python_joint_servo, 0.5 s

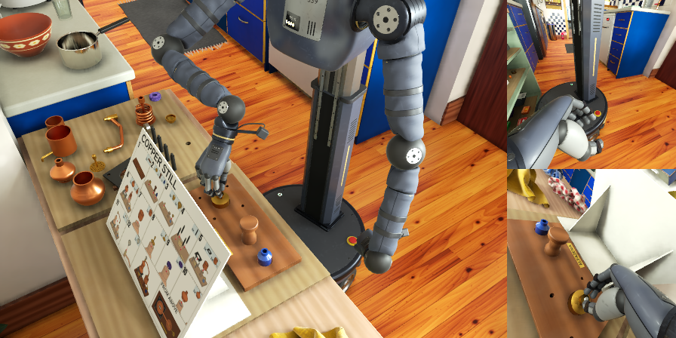R joints 52 22 -89 105 16 -75 76, 466 13 876, 1 0 -100, 97 24 1, 9, tips 15 35 125, 23 58 126, 6 59 125, -10 40 66, -21 40 59. L joints 9 26 -38 26 70 -81 -120, 113 367 584, -58 21 -79, 33 94 1, 37, tips 15 -21 124, 21 -72 126, 4 -73 125, -13 -73 121, -28 -75 109. Torso joints 797. Base. Camera 1017 637 1758, -53 -48 -70, -67 74 0
right.servo_j([0.903, 0.389, -1.553, 1.829, 0.282, -1.305, 1.328])
right.gripper.move(0.009)
right.move_thumb(0.015, 0.035, 0.125)
right.move_index(0.023, 0.058, 0.126)
right.move_middle(0.006, 0.059, 0.125)
right.move_ring(-0.010, 0.040, 0.066)
right.move_little(-0.021, 0.040, 0.059)
left.servo_j([0.160, 0.455, -0.667, 0.453, 1.223, -1.405, -2.091])
left.gripper.move(0.037)
left.move_thumb(0.015, -0.021, 0.124)
left.move_index(0.021, -0.072, 0.126)
left.move_middle(0.004, -0.073, 0.125)
left.move_ring(-0.013, -0.073, 0.121)
left.move_little(-0.028, -0.075, 0.109)
torso.move(0.797)
base.move(0.000, 0.000, 0.000)

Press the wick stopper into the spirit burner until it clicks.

right.servo_j([0.903, 0.392, -1.562, 1.826, 0.277, -1.295, 1.335])
right.gripper.move(0.000)
right.move_thumb(0.016, 0.043, 0.122)
right.move_index(0.023, 0.053, 0.124)
right.move_middle(0.006, 0.055, 0.124)
right.move_ring(-0.010, 0.040, 0.063)
right.move_little(-0.021, 0.039, 0.056)
left.servo_j([0.159, 0.456, -0.667, 0.458, 1.223, -1.407, -2.088])
left.move_thumb(0.015, -0.020, 0.124)
left.move_index(0.021, -0.073, 0.125)
